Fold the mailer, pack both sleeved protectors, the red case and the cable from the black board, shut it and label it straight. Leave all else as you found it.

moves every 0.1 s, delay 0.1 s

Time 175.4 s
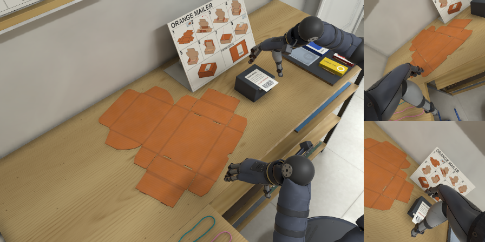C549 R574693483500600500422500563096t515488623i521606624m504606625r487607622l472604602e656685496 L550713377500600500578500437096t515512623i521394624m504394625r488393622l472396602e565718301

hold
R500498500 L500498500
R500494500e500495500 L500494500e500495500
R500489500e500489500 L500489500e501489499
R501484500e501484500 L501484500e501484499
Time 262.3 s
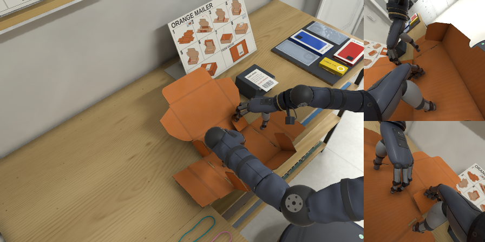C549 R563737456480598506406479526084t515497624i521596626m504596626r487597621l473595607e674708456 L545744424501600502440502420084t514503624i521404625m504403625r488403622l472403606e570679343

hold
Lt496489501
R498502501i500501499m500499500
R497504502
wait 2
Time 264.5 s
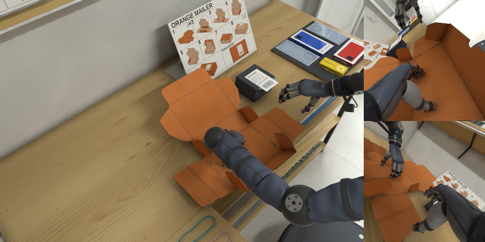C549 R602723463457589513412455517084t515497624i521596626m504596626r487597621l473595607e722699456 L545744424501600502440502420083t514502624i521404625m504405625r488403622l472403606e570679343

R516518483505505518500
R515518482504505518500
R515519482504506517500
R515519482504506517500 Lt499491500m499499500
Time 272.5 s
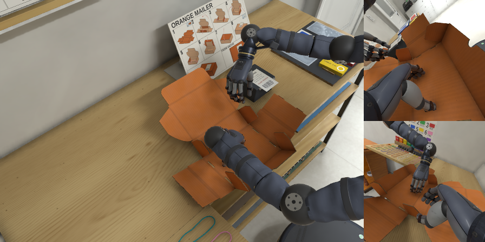C549 R558717470523593471435492424035t515522624i521572625m504572625r488573622l473575609e634673481 L545744424500600502440501420084t515502624i521404625m504403625r488403622l472403606e570679344

R499503499 Lm500503501
R501510497
R503518495
R504522494500500500500
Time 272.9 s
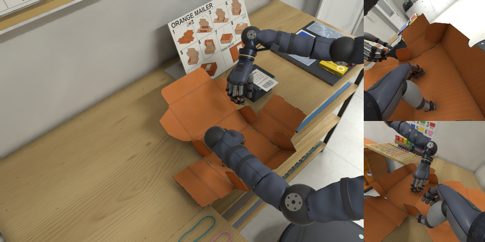C549 R558720469523593471435492424035t515522624i521572625m504572625r488573622l473575609e634674481 L545744424500600502440502420084t515502624i521404625m504403625r488403622l472403606e570679344

R503522494
R503523494
R503522494
R502514496
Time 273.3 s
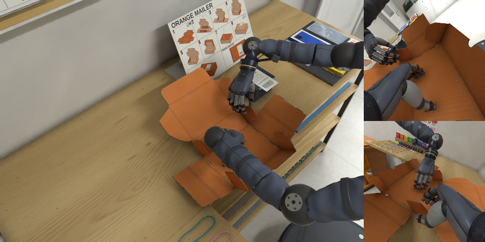C549 R561729466523593471435492424035t515522624i521572625m504572625r488573622l473575609e637678479 L545744424500600502440502420084t515502624i521404625m504403625r488403622l472403606e570679344

hold
Lm500503500
hold
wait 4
R499501500
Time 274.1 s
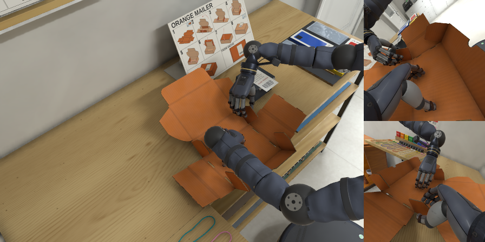C549 R561731465522593471435492424035t515522624i521572625m504572625r488573622l473575609e637680478 L545744424500600501440501420084t515502624i521404625m504403625r488403622l472403606e570679344

hold
Lm500504501
hold
Rt500504500i500496500m500495500r500495500l500496500
hold
Ri500496500r500495500l500496500
Rt500503500i500496500m500495500r500495500l500495500
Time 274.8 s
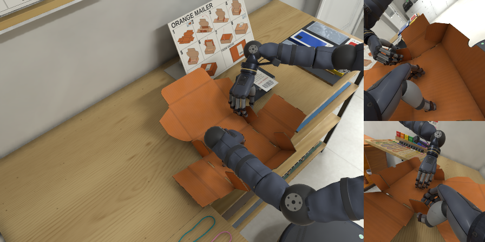C549 R561731465522593471435492424028t515525624i521569625m504568625r488569622l473571609e638680478 L545744424500600502440502420084t515502624i521404625m504403625r488403622l472403606e570679344

Rt500503500i500496500r500495500
Rt500503500i500496500m500495500r500495500l500495500
Rt500503500i500496500m500495500r500495500l500495500
Rt500503500i500496500m500495500r500495500l500495500
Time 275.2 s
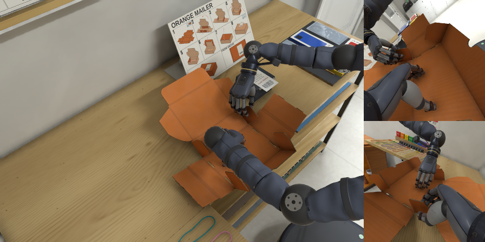C549 R561731465522593471435492424020t515528624i521564625m504563625r488563622l473566609e638680478 L545744424500600502440502420084t515502624i521404625m504403625r488403622l472403606e570679344

Rt500504500i500496500m500495500r500495500l500495500
Ri500496500m500495500r500495500l500495500
Rt499504500i500495500m500495500r500495500l500495500
Rt499504500i500495500m500495500r500495500l500495500
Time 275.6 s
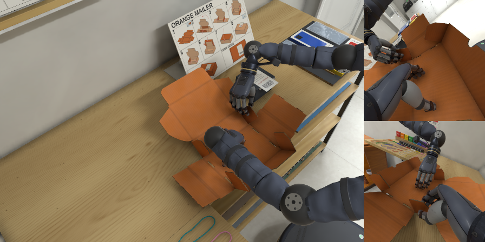C549 R561731465522593471435492424011t516532624i521559625m504557625r487557622l473559609e638680478 L545744424500600502440502420084t515502624i521404625m504403625r488403622l472403606e570679344

Rt500504500i500495500m500495500r500495500l500495500
Rt500504500i500495500l500496500
Rt500504500i500495500
Rt500501500i500497500r500499500l500498500 Lm501504500
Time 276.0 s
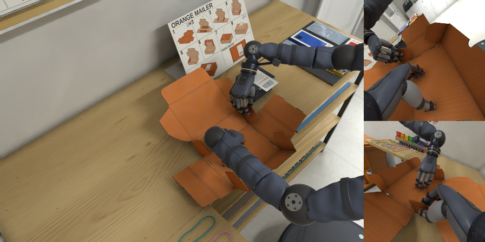C549 R561731465522593471435492424001t515536624i521553626m504552626r487551622l473554610e638680478 L545744424500600502440502420084t515502624i521404625m504403625r488403622l472403606e570679344

Rt501511496i500495497m500497498r500496500l500496500
Rt503522490i499489494m500494496
Rt504531485i499485492m500491495
Rr501494497
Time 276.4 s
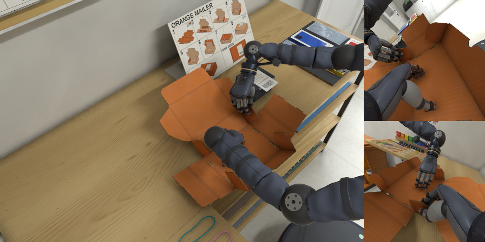C549 R561731465522593471435492424000t515539623i521552625m504551625r487549623l473550610e638680478 L545744424500600502440501420084t516502624i521404625m505404625r488403622l472403606e570679344

Ri497484493m501491496
Lm500503501
Rt501530485i492486493m502493497
Lm499503501
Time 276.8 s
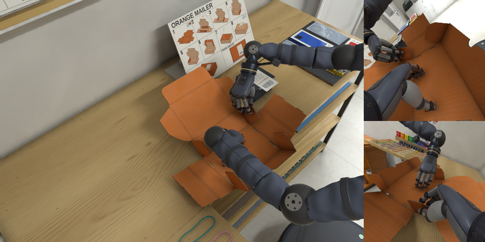C549 R561731465522593471435492424000t517538624i527550625m504549625r487548622l473549609e638680478 L545744424500600502440501420084t516502624i521404625m505404625r488403622l472403606e570679344

hold
R499501500502500501500i495484492m500492496r502494497
R502500497506500505500 Lm500502500
R505500494511500509500
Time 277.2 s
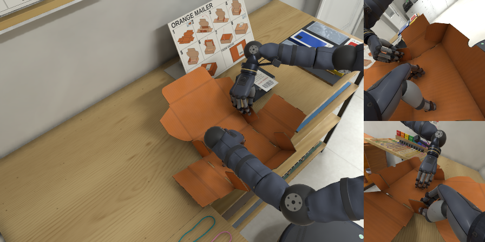C549 R561731465521594473435493424000t517539624i525551625m504550625r487548622l473549609e638680478 L545744424500600502440502420083t515502624i521404625m504404625r488403622l472403606e570679344

R507499492513500510500i493483492r501495497
R507500491513500510500
R507501491512500511500
R507502492512500511500
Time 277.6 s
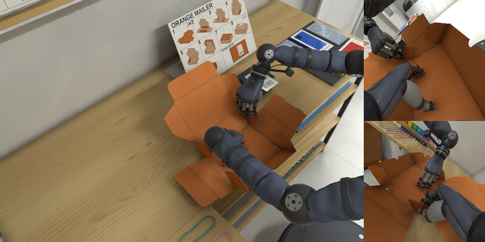C549 R564731462505600492436497423000t516539624i523551625m504550625r487548622l473549609e651687481 L545744424500600501440501420083t515502624i521404625m504404625r488403622l472403606e570679344

R507503492513500511500
R507504492513500511500
R506505492512501510500 Lm499502501
R506506492512501510500
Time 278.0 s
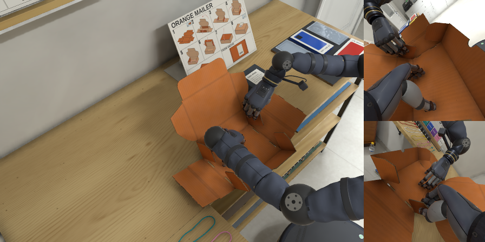C549 R567731458488599511437501423000t516539624i522551625m504550625r487548622l473549609e662691482 L545744424500600501440501420083t515502624i521404625m504404625r488403622l472403606e570679344

R506507492513500511500
R506507493512500510500
R503505497507500505500 Lm500501501
Lt501492501
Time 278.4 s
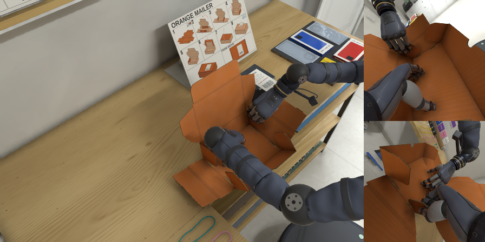C549 R570733455473592528436504423000t516539624i522551625m504550625r487548622l473549609e671695481 L545744424500600502439502420083t515502624i521404625m504404625r488403622l472403606e570679344

R498502501500500500500
hold
Lm500501500
L500505498t500491501i500506500m500505500r500504500l500503501
Rt501529486m501491495 L500486498t500489500m500511500r500511500l500509503
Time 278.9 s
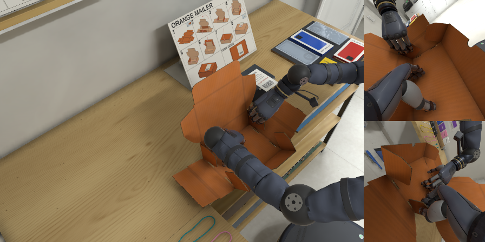C549 R570733455472592528436505423000t516539624i522552625m504550625r487548621l473549609e672695481 L545744424500600502439502420083t515502624i521404625m504404626r488403622l472403606e570679344

L501464498501499499500i500506500e490490481
L500451494504496501500t500499499i500506500m500505499r500504500
L502455488507493502500t500501500i500503501r500502500l500502501
L502468483510490502500t500487499i499509500m500504499
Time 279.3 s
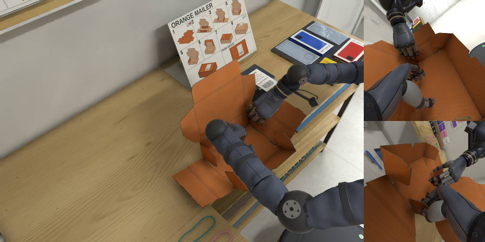C549 R569733455473592528436504423000t516539624i522552625m503550625r488548621l473549609e672695481 L545731423500600504441503419064t515492625i521411625m504414625r488413622l472411609e567676336

L502481479511487503500t500499500i500502500m500500501
L502490478512486504500t500490499i500506499m500503500
L502494479512487504500t500506500i500497500m500499500
L502495479512487504500m500499500
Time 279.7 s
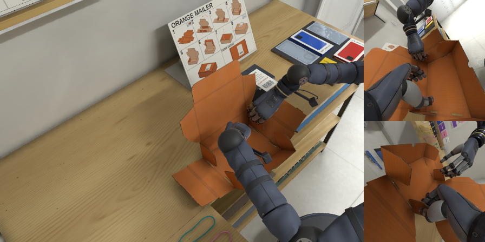C549 R569733455473592528436504423000t516539624i522552625m503550625r488548621l473549609e672695481 L545720415492598519456514411056t515487624i521417625m504415625r488414622l472412609e570677315

R501502501501500501500 L503496479512487504500
R503505498506500505500 L503497479512487504500i500499500
R505507494511501509500 L503497479512486505500
R506509494511501509500 L503496479512486505500
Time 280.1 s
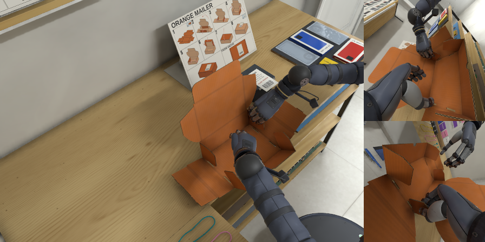C549 R570733455470590531436505423000t516539624i522552625m503549625r488548621l473549609e673696480 L546718406481592534473528408061t515491624i521415625m504415625r488414622l472412610e579679297

R505510495510500508500 L502496480512487504500
R504511496509500507500 L502497481512487504500
R503511497508500507500 L502498481512487505500
R502509499 L503497481512487505500
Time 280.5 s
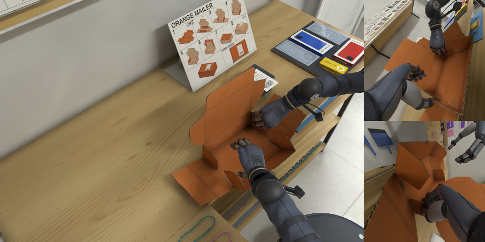C549 R571736453459580544435508424000t516539624i522552625m503549625r488547621l473549609e680699476 L547716397466583544490544411062t515491624i521415625m504415625r488414622l472412610e590678282

L503497481512486504500
L502497482512486504500
L502498481511486505500
L502498481511486505500
